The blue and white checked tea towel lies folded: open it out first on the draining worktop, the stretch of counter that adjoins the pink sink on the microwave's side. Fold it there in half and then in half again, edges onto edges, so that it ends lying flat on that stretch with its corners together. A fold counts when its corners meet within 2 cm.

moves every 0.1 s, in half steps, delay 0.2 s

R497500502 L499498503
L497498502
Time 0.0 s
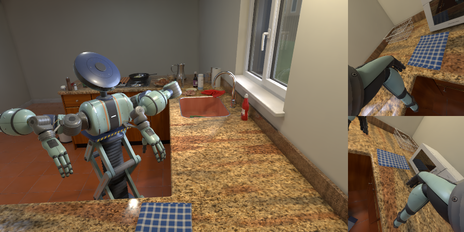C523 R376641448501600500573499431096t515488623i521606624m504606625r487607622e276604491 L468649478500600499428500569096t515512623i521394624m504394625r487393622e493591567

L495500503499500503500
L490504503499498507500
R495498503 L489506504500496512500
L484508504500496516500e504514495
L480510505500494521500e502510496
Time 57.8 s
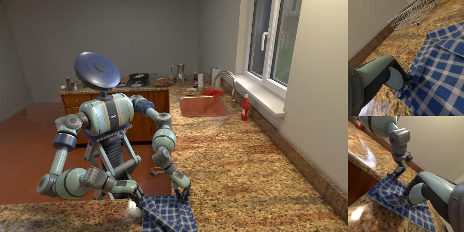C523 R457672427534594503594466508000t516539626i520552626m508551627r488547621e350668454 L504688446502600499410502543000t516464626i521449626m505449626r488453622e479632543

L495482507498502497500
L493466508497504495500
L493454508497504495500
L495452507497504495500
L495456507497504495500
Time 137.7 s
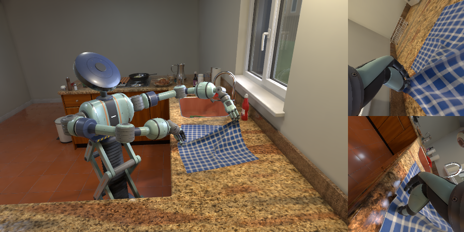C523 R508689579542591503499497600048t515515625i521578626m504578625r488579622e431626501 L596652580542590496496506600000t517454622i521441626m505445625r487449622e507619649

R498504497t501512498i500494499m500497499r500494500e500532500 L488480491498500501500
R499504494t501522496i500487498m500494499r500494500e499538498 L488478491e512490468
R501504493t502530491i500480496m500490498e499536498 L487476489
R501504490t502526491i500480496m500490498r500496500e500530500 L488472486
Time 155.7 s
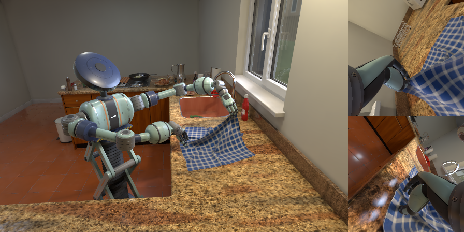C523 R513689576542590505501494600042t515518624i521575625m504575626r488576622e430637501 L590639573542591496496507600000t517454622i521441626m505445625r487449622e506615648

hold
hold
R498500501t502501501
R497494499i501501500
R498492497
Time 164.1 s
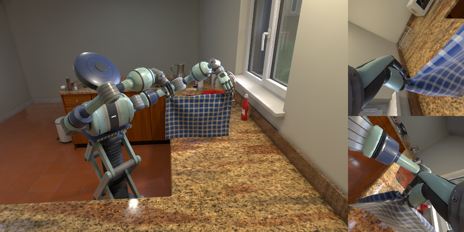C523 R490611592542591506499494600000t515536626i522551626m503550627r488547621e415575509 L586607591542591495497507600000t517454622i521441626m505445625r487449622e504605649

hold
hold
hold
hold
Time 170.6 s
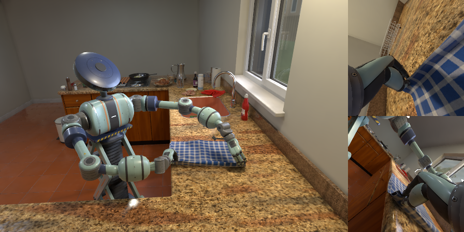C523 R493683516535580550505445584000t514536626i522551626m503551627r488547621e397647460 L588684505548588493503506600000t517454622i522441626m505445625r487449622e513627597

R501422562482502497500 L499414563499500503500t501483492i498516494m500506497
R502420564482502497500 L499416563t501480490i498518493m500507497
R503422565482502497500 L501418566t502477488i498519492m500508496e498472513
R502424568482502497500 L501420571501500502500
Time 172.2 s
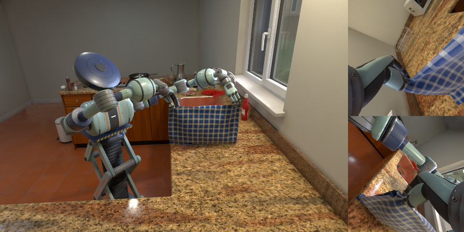C523 R497621577543590504506493600000t514536626i522551626m503550627r488547621e415580498 L592617568544590493503507600000t517454622i522441626m504447625r487450622e509605636

R500464560495500496500 L497468564
R499478556 L496478558
R499488551500500496500 L497490552
R501498546500500496500 L498498545501500502500
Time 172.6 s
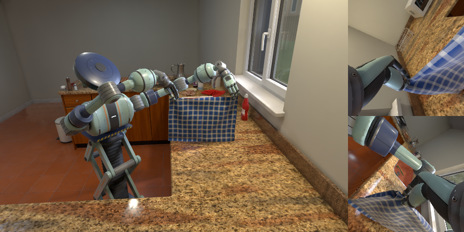C523 R497612590546589500506497600000t514536626i522551626m503550627r488547621e416575512 L593609582543590493503507600000t517454622i521441626m504447625r487450622e507602638

R501502538 L496502537r500501500
R499502523 L494502522500500500500
R496500509501500497500
hold
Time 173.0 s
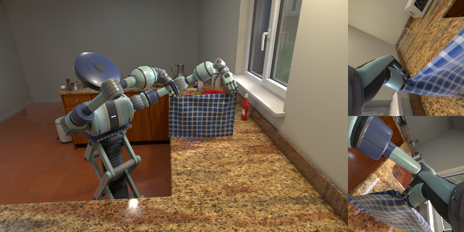C523 R498612600548588500506497600000t514536626i522551626m503550627r488547621e417574521 L593608592542591493503507600000t517454622i521441626m504447625r487450622e506602640

hold
hold
hold
L495502503
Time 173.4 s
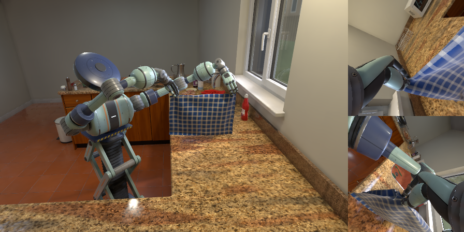C523 R498612601548587500506497600000t514536626i522551626m503550627r488547621e417574521 L593608593542590493503507600000t517454622i521441626m504447625r487451622e506602641

L497500502
hold
hold
hold
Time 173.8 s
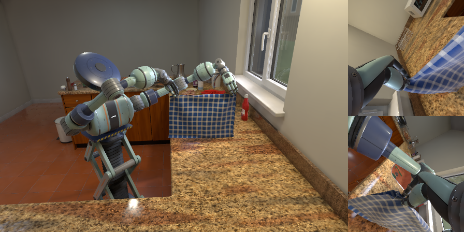C523 R498612601548587500506497600000t514536626i522551626m503550627r488547621e417574521 L594609593542590493503507600000t517454622i522441626m504447625r487451622e506602640

hold
hold
hold
hold
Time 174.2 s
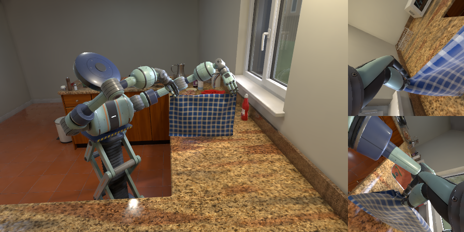C523 R498612601548587500506497600000t514536626i522551626m503550627r488547621e417574521 L594609593542590493503507600000t517454622i522441626m504447625r487451622e506602640

L494500501
hold
hold
hold
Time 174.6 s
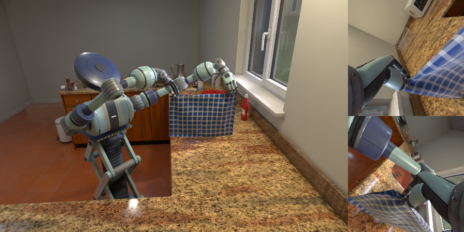C523 R498612601548587500506497600000t514536626i522551626m503550627r488547621e417574521 L594609592542590493503507600000t517454622i522441626m504447625r487451622e506602640

hold
hold
hold
hold
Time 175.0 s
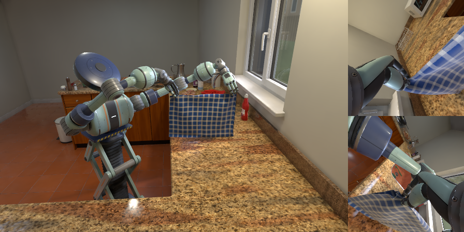C523 R498612601548587500506497600000t514536626i522551626m503550627r488547621e417574521 L594609593542590493503507600000t517454622i522441626m504447625r487451622e506602640

hold
hold
hold
hold
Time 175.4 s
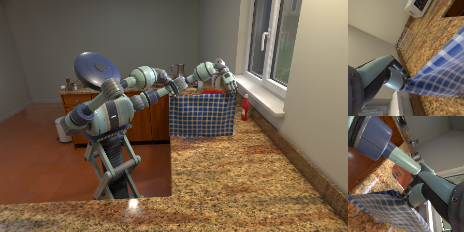C523 R498612601548587500506497600000t514536626i522551626m503550627r488547621e417574521 L594609592542590493503507600000t517454622i522441626m504447625r487451622e506602640

hold
hold
hold
hold
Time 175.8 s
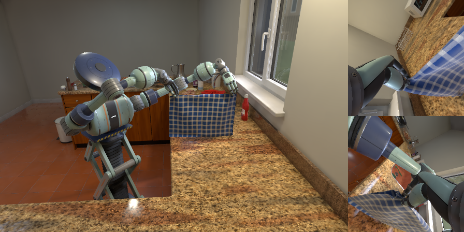C523 R498612601548587500506497600000t514536626i522551626m503550627r488547621e417574521 L594609592542590493503507600000t517454622i522441626m504447625r487451622e506602640

hold
hold
hold
hold
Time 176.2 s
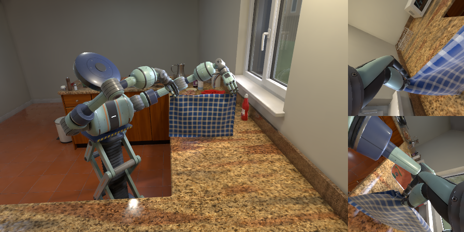C523 R498612601548587500506497600000t514536626i522551626m503550627r488547621e417574521 L594609592542590493503507600000t517454622i522441626m504447625r487451622e506602640

hold
hold
hold
hold
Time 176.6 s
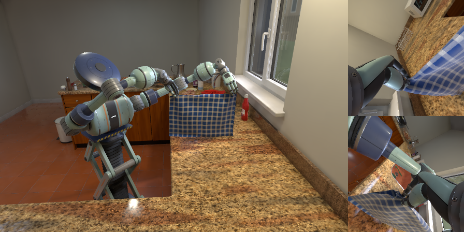C523 R498612601548587500506497600000t514536626i522551626m503550627r488547621e417574521 L594609592542590493503507600000t517454622i522441626m504447625r487451622e506602640

hold
hold
hold
hold
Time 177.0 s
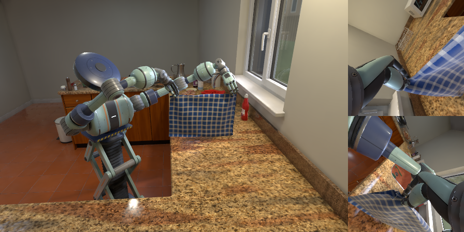C523 R498612601548587500506497600000t514536626i522551626m503550627r488547621e417574521 L594609592542590493503507600000t517454622i522441626m504447625r487451622e506602640

hold
R496496468498500501500 L490498471497498499500
R492494433497500502500 L490496439492498498500
R491494408497498502500 L489494416491498496500
R490494398498498504500 L488494403489496497500e512492452
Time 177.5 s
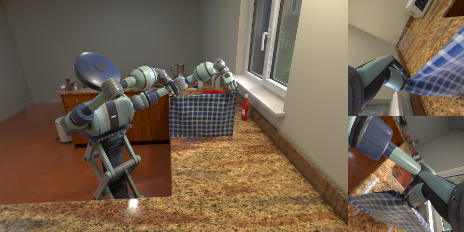C523 R498612601548588500506497600000t514536626i522551626m503551627r488547621e417574519 L594609592542590493503507600000t517454622i522441626m504447625r487451622e507602640

R491494395496498505500 L488494403489496497500e514490444
R490494398495498503500 L489492407488496495500t500490496i499513496
R488494399495498503500 L489494407488496495500t500491497i499512496
R490494398496498505500 L489494407489496497500
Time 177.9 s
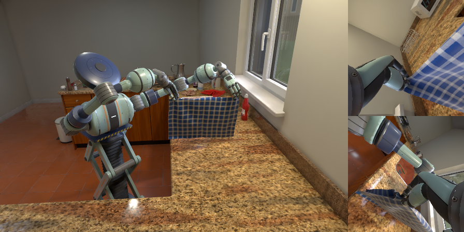C523 R497611576546589498505500600000t514536626i522551626m503550627r488547621e413574503 L593607570544589487500515599000t517454622i522441626m504447625r487451622e508602636

R490496402496498505500 L489498407489498497500
R490498406495498503500 L490502414489498497500
R492500413495498503500 L489502421489498497500
R492502417493498504500 L490502425489500497500e506498425
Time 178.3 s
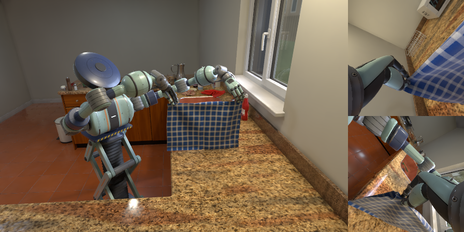C523 R495610554544590496503503600000t514536626i522551626m503551627r488547621e408578489 L591607548547586481498523597000t517454623i522442627m504447625r487451622e510602628

R492504417492498502500 L489504428489500497500
R492504417494498501500 L488502426491500496500m501505498
R492504417495498503500 L489506424491500496500
R494504416494498501500 L490506423489498497500
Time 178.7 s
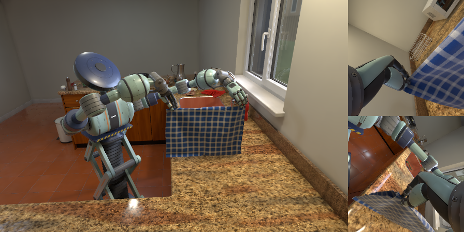C523 R495610536543590493501507600000t514536626i522551626m503551627r488547621e404581481 L590607532548584475498529596000t517454623i522442627m504447625r487451622e511601619

R494504416494498501500 L491506427489498497500t499490496
R492506422494498501500 L488506431491500496500
R492508445496498500500 L487510452492500498500
R492514477497498502500 L487514485492500498500
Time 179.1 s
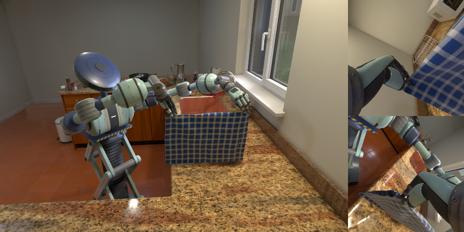C523 R494612517542590490499511599000t514536626i522551626m503551627r488547621e400584475 L590609514549581470497536593000t517454623i522442627m504447626r487451622e511603607

R494522533 L491520540e506522522
R496528585 L496526590496500500500t500489495i498513495m500505497e510524561
R496530606 L496526610t500485494i498515494m500506497
R495534604t503525491i497487495m502491495 L494530611497500502500t501482492i498517493m500507496
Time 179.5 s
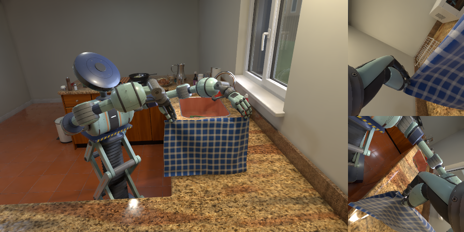C523 R493616509541591489497513599000t514536626i522551626m503550627r488547621e399586472 L588613507551579465498541591000t517454623i522442627m504447626r487451622e512605609

R495542593t503528489i497485493m502490494 L494540598495502503500t501480490i499519492m500508496
R496550583499500498500t504531487i498483492m502489494 L495550588496502505500t502477488i499521491m501509495r500501500
R497556575t505534485i499481491m501488493 L496558583498502504500t502474486i499523490
R497560575501500497500t505536483i498478490m500486493 L495560581498502504500
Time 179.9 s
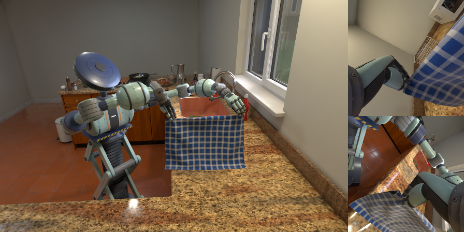C523 R493624530541590488497514599000t514536626i520551626m504551627r488547621e403585477 L588620530549578462498545589000t517454623i521441627m504447625r487451622e512613631

R495562572t505538482m499486492 L496564578498502504500
R494564566501500497500 L495566572498502504500
R494566563502500496500 L497570568498502504500e491528521
R495568560503500498500e541562507 L498572565498502504500e493524516
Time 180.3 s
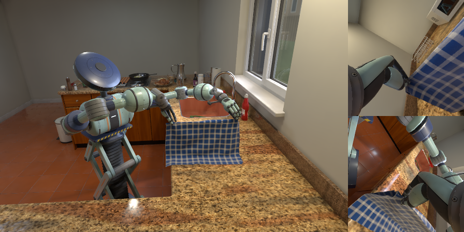C523 R492637546542590488497514599000t515536626i521550626m506551628r488547621e409586482 L588634546546579459498547588000t517453622i516441626m504449625r487452622e508621646

R497568559503500498500e546588499 L496572566498502504500
R495568560503500498500e544594500 L496572566499504505500
R495568560e543598507 L497572564497504506500
R495568560503500498500e539596512 L495572565t500482491i504519493m500505497
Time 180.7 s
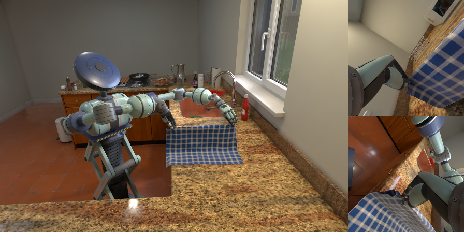C523 R492650558543590490498513599000t514536626i521551626m501550627r488547621e416594485 L587648559544579457498549587000t518453622i516441626m504449625r487452622e503627656

R495570560e533588518 L495572565498502504500t499490495i504514495m500503498
R494568559502498499500e528588521 L496570562498504504500t498492497i504514496
R494558550502498499500t505535484i497480491m504488493e521592516 L497560555498502504500m500502499
R496546541503500498500t504527490i498485494m503490495 L495550544498502504500
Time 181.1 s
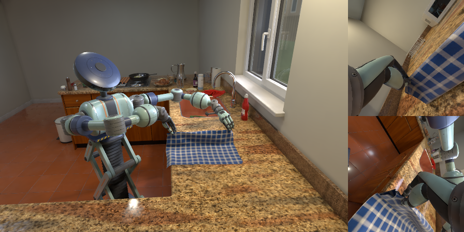C523 R491667573544589492498510599000t514536626i521551626m501550627r488547621e424611489 L587666574540580454498551586000t520453622i519441627m504450624r487452622e499630662

R497540536t503521493i498488495m503492496 L494544538498502504500t497490496
R495538531 L494544533499502505500
R494536526 L494538529
R497532518e500586504 L494530517
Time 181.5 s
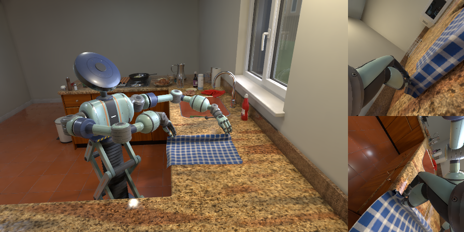C523 R491679582545589494497508600000t514536626i521551626m502550627r488547621e428623494 L587678584537580452499552586000t520454623i522441627m504451624r487452622e498634663

R496528509e495600499 L495526507
R497520502t503523492i500488495e491564496 L496512500
Rt503522493i500489496e495518496 L496498500e512526477
hold
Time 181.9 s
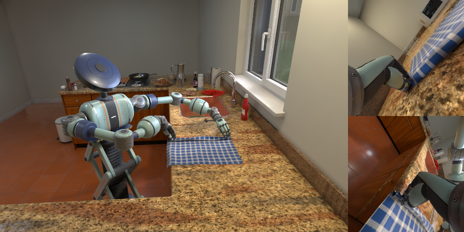C523 R491686586545589494498508600000t514535626i520550625m503551627r488547621e429636497 L587687589536581453499551586000t520454623i522441627m504451624r487452622e498639663

R495500503
hold
hold
hold
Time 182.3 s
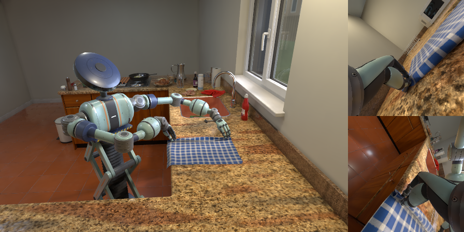C523 R491687586545589494498508600000t514536626i523550626m503551627r488547621e429637497 L587687589535580452498552585000t520454623i522441627m504451624r487452622e498640663

hold
R498498504503500498500t502520493i498491496m501493496r500502500 L495496503505500501500t497492497i498512496m500499500r500499500
R497498506506500499500t501508496i498502499m501504498r499511501 L495496503513500499500t496503499i499503497m500492501r500492500
R497500506506500499500t501493498i499515500m501518500r499520501 L496498505518500499500t495518501i499490499m500488500r499482501
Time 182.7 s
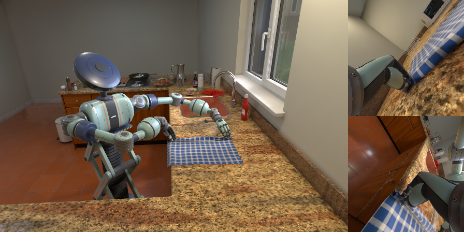C523 R491687586545589494498508600000t514536626i523550626m503551627r488547621e429637497 L587687588535580452498552585000t520454623i522441627m504451624r487452622e498640663

R498500504506500499500t501487499i500521501m501518499r499522500 L494498506518500499500t496523502i500486500m500485501r500480501
R496500505506500499500t501484500i500520500m501513499r501515500 L497496506518500499500t498522502i500487500m500486501r501487500
R497498506506500499500t500490500i500512499m500508498r501508499 L497496506516500500500t499511500m500489501r501492499
R497498506506500499500i499504499m500504499 L496498505516500500500t500504500i500499499r500495499
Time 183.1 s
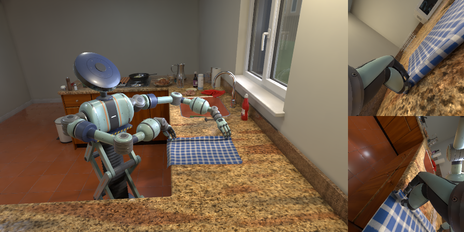C523 R491687587546589499498503600015t515532624i521560626m504564627r487564622e428640496 L587687589535585461498542591015t516467624i521434626m504440624r487437623e498638663

R497500506506500499500 L496498505518500499500
R497500506506500499500 L496496505517500502500
R497500506506500499500 L497496506517500502500
R496500505506500499500 L496498505516500500500
